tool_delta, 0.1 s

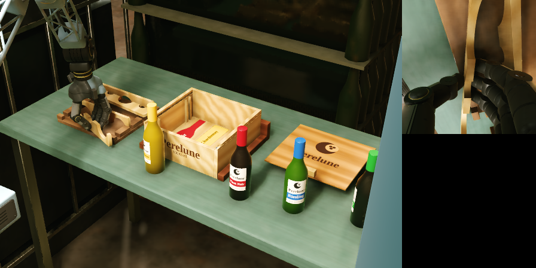R -370 1013 1651, 5 100 3, 78 -6 62, 7, tips 0 -18 176, 30 12 178, 0 12 178, -30 11 178. Base. Camera 1943, 0 54 84, 100 0 0

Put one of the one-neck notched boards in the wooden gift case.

R500501482500500500493t500515494i500492497m500493497r500491497 B500500500
